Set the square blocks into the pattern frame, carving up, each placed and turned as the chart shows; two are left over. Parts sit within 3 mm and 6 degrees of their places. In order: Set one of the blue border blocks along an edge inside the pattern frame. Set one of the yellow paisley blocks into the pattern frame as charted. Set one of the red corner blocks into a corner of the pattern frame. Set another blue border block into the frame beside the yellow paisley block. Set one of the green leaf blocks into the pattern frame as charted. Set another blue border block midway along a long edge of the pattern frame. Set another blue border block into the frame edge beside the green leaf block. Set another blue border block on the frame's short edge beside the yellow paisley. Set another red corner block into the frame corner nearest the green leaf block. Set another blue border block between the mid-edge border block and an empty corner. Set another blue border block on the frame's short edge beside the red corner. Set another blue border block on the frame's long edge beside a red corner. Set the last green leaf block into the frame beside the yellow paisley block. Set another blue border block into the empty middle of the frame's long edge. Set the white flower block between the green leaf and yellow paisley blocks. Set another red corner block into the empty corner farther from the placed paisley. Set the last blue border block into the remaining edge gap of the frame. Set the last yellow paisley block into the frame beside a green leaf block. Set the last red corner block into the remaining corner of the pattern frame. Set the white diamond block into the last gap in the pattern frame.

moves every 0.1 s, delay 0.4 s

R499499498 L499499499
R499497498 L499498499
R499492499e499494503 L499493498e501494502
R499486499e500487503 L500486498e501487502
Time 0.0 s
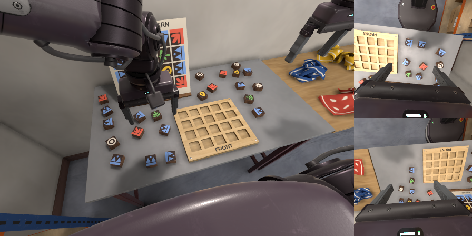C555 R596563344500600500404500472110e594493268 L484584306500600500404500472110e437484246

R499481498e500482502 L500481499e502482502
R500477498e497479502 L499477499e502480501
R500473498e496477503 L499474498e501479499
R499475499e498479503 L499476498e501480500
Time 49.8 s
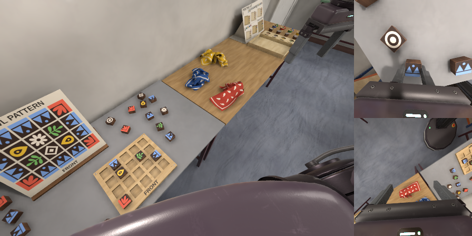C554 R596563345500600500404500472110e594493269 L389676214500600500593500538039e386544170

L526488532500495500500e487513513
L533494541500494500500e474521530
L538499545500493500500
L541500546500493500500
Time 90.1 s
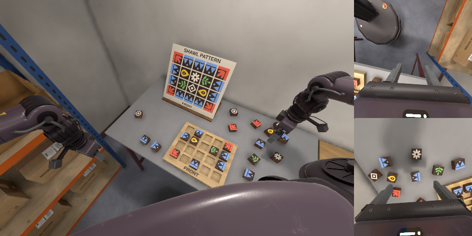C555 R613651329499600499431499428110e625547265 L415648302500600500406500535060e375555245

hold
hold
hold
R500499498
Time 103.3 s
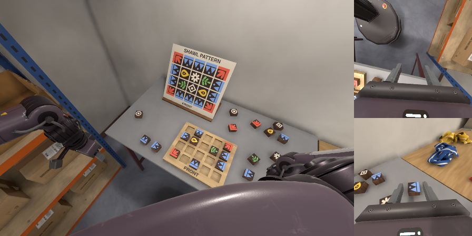C555 R639664295582548530534501406052e624557269 L415648302500600500406500535060e376555245

R501502500493500518500
R501503500493500519500
R502503499493500519500
R502502500494499519500
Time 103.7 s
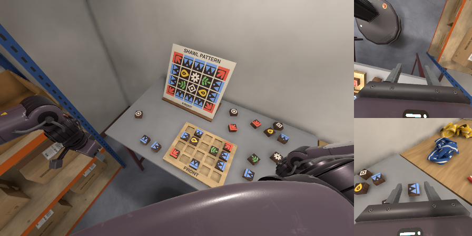C555 R640663295575561527534501406060e624547271 L415648302500600500406500535060e375555245

R501502500494499519500
R500501499493500519500
R500501499493500519500
R500501499493500519500
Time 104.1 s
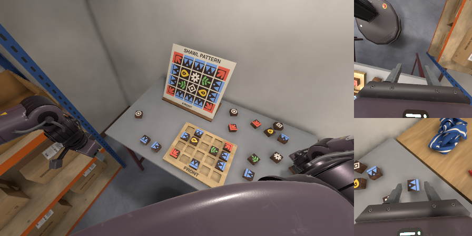C555 R641664295554582520534500406060e620532273 L415648302500600500406500535060e376555245

R500501499493500518500
R500501498493500517500
R499502498494500515500
R499504499496500511500
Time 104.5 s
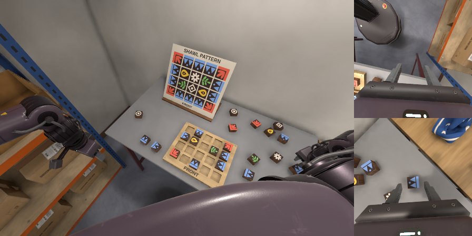C555 R642665295525596510534501406060e618524273 L415648302500600500406500535060e376555245

R499506499498500507500
R499504498499500504500
hold
hold
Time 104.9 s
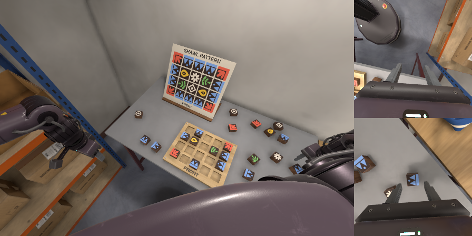C555 R642667295503600501534500406060e618527273 L415648302500600500406500535060e375555245

hold
R501506500
R503514501
R502517500
R500516500500500499473
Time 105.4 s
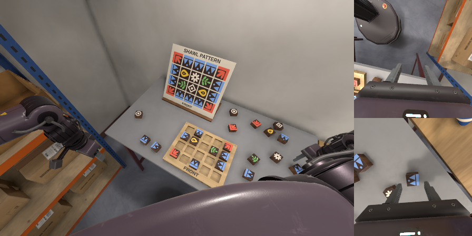C555 R642668295499600500535500406060e619528273 L415648302500600500406500535060e375555245

R499513499
R499508498500500500469
R500503499
R500500499
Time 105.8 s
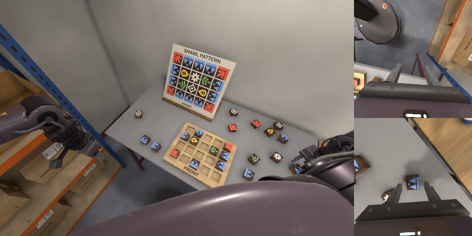C555 R643674296500600500534500406060e621535273 L415648302500600500406500535060e375555245

hold
hold
hold
R499497499
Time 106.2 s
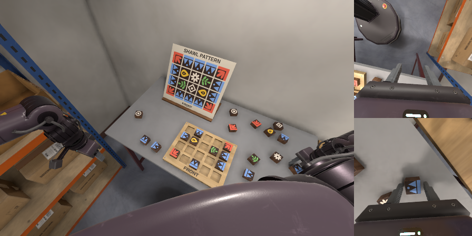C555 R643678296500600500534500406041e622538272 L415648302500600500406500535060e375555245

R499489499
R498480499
R492475499501502500500
R484475499501504500500
R469480498500507500500
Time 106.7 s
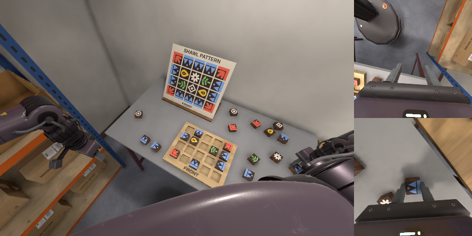C555 R643677296500600500534500406039e622538272 L415648302500600500406500535060e375555245

R455487498499510500500
R444494499500512500500
R437498498500514500500
R434499498500515500500
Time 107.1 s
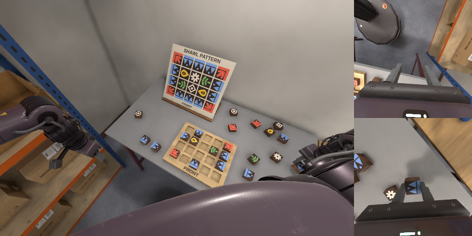C555 R639668296500600501532501405039e619528273 L415648302500600500406500535060e375555245

R434499498500515500500e505512501
R434500498500515500500e507521503
R434500498500515501500
R434500498500515501500
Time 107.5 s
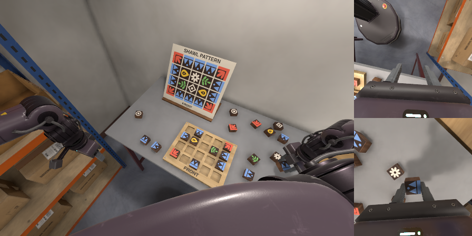C555 R616665296500600500514500401039e618523271 L415648302500600500406500535060e376555245

R435500497500516500500
R435500497500516500500
R436500498500516500500e491594504
R439500498500514500500e476588514
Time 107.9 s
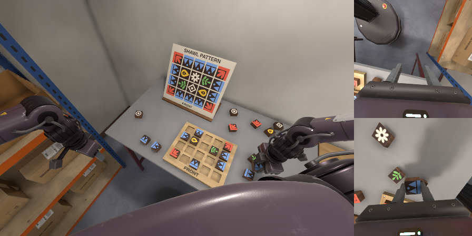C555 R587664295500600500491500400039e621532272 L415648302500600500406500535060e376555245

R443501499500512500500e465570525
R453505498500510499500e464548529
R464506498500508499500e468527529
R477506498500506500500e479512521
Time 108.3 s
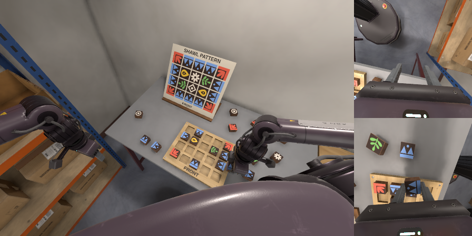C555 R558665295500600500466500406039e622565272 L415648302500600500406500535060e376555245

R487504498500504500500e487506513
R495502497
hold
R500500499
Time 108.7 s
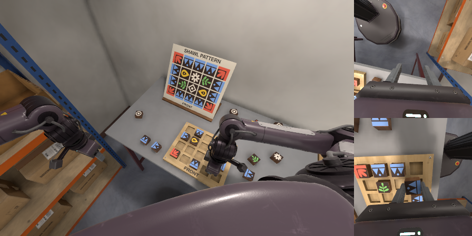C555 R536667295500600500451501413039e607588285 L416648302500600500406500535060e376555245

hold
hold
hold
hold
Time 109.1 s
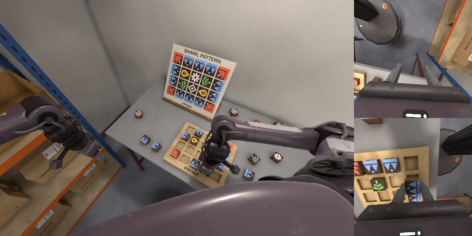C555 R534668295501600500449501414039e605589287 L416648302500600500406500535060e376555245

hold
R501500499
hold
R501500499
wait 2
R500506500506500502500e507494497
R500512501512500504500e514488492
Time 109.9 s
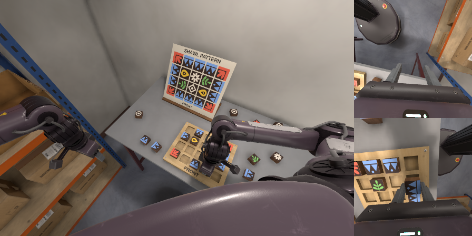C555 R534668295501600500449501414039e605589287 L416648302500600500406500535060e376555245

R502512498509500503500e512491491
R503510494
R501508497496500499500
R501507500492500497510
R501505500492500497503
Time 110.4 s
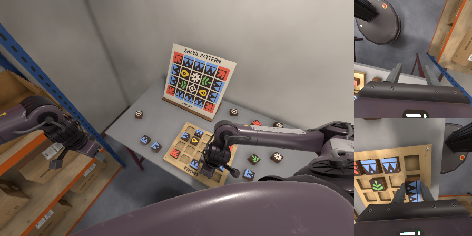C555 R534671295498600509449507414039e608586285 L416648302500600500406500535060e376555245

R501503500494500499507
R500501499497500500500
R500498499
R500490499e498495507
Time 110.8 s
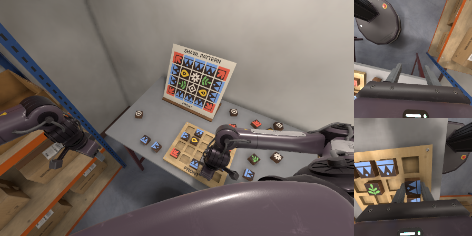C555 R534675294499600504449503414039e607588285 L416648302500600500406500535060e376555245

R499483500e498489512
R494482503e493492515
R487486506500501500514e486496519
R475491511500502500500e474498528
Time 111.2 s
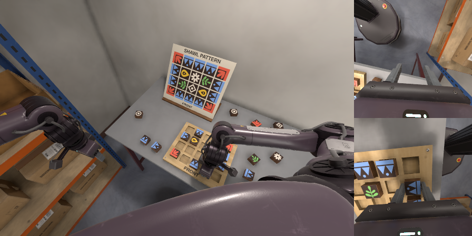C555 R534675295500600500449500414042e606589286 L416648302500600500406500535060e376555245

R464494517500502500500e461498535
R454496522500503500500e451494540
R448498525500504500500e444486541
R447499526500504500500e440479537
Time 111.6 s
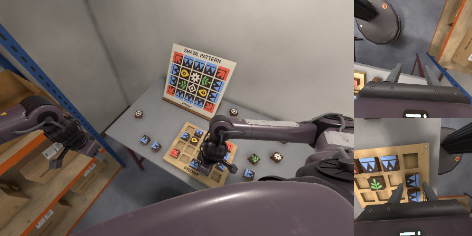C555 R531669296500600500449500414059e603585292 L415648302500600500406500535060e376555245

R447499526500503500500e439475530
R447499526500503500500e439476522
R448499525500504500500e441481513
R452500523501503501500e447486506
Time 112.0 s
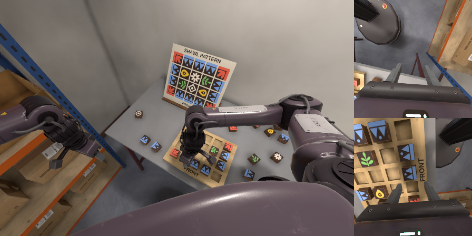C555 R509667307500600500444500417060e577579313 L416648302500600500406500535060e376555245

R458502521501503501500
R470506515
R482510508500501500500
R493507504
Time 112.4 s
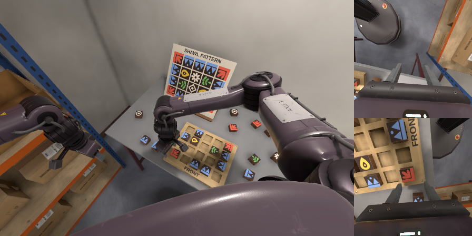C555 R486667319501600499440500420060e551570319 L416648302500600500406500535060e376555244

R499502500
hold
hold
hold
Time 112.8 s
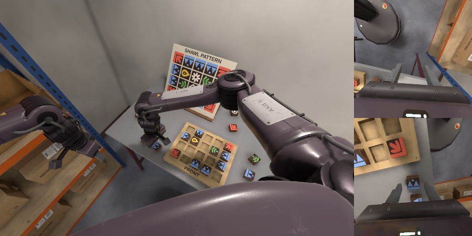C555 R474670325501600500438500422060e542571318 L416648301500600500406500535060e377555244

hold
R502499500
hold
hold
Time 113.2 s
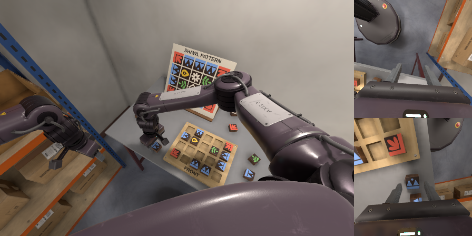C555 R474671325501600500438500422060e540572318 L416648302500600500406500535060e376555244

hold
R502508499
R502517499500500501473
R502516499
R501510500500500500469
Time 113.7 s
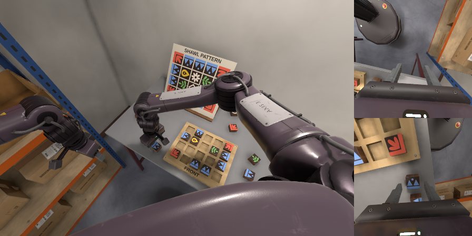C555 R474671325501600500438500422060e541572318 L416648302500600500406500535060e376555244

R501505500
hold
hold
R502498499
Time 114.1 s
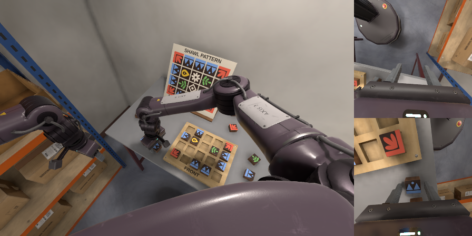C555 R474677325500600500438500422057e540575317 L416648301500600500406500535060e376555244

R502490499
R502480499
R507475500
R514475500500498500500e515485506
R527481501500496500500e526486506
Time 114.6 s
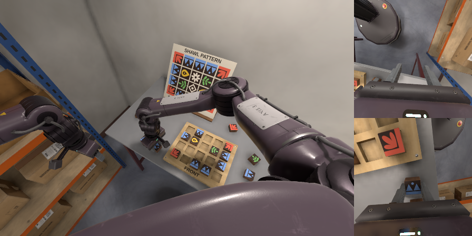C555 R474677325500600500438500422039e540575317 L416648302500600500406500535060e376555244

R540488502500495500500e536489505
R546495503500495500500e541492502
R547500502500495500500e540494499
R541504502500495500500
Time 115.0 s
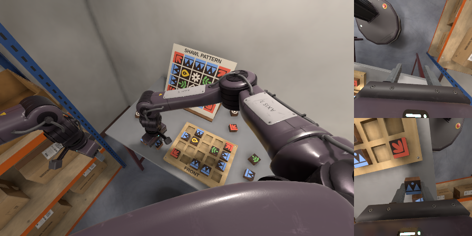C555 R478667325500600500440500420039e549569320 L416648302500600500406500535060e377555244

R531506501500496500500
R521506500500497500500
R513504500
R506502500
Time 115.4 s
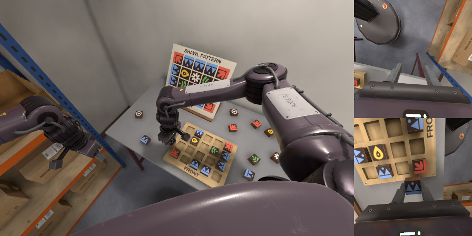C555 R495665326500600500445500416039e562566320 L416648302500600500406500535060e376555244

hold
hold
hold
hold
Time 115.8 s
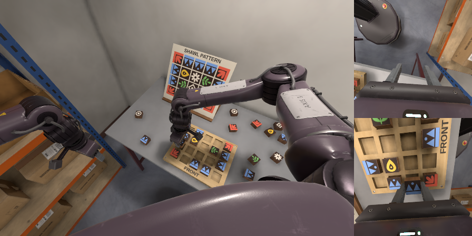C555 R506668327500600500449500414039e572566318 L416648302500600500406500535060e376555244

R500506501506500501500
R500512502512500502500
R502512497509500502500
R502509494
R501507497496500500500
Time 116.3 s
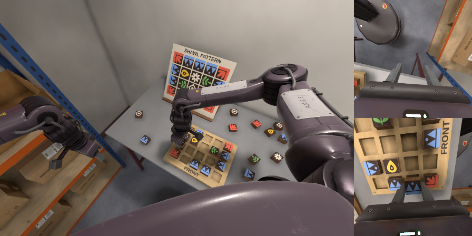C555 R505668327500600502449501414039e572567318 L416648302500600500406500535060e376555244

R501507500491500498510
R501506500491500497503
R501503500494500498507
hold
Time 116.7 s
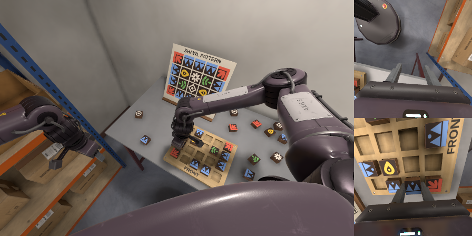C555 R505673327497599511449508414039e573569317 L416648302500600500406500535060e376555244

hold
hold
R501498500
R501490500
